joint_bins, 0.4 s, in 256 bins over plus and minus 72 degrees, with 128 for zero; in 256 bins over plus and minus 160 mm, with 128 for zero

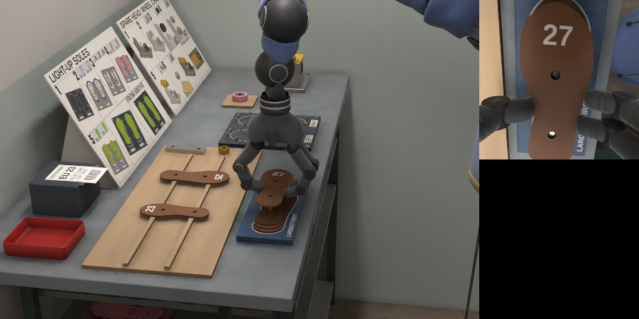R joints 117 37 -115 129 -70 12 20, 587 -144 62, 0 1 -100, -94 34 0, 44, tips 0 -36 159, 15 34 160, -15 29 159. Torso joints 596. Camera 870 1295 789, -13 -90 -41, -99 16 -3

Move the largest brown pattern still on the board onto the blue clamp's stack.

127 128 128 128 128 127 128 50 128 128 128 128 128 128 128 128 128 128
